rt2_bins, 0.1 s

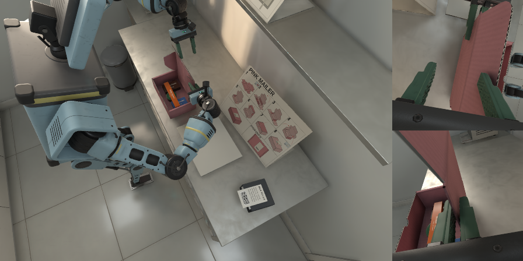R 519 -49 178, -1 96 -27, 100 1 -1, 8. L 544 43 295, 1 -42 -91, -100 -1 -1, 58. Base. Camera 235 -677 1071, 19 39 -90, 90 -44 0

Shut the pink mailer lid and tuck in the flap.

0 128 128 128 128 128 128 255 120 128 118 128 128 128 117 128 128 128
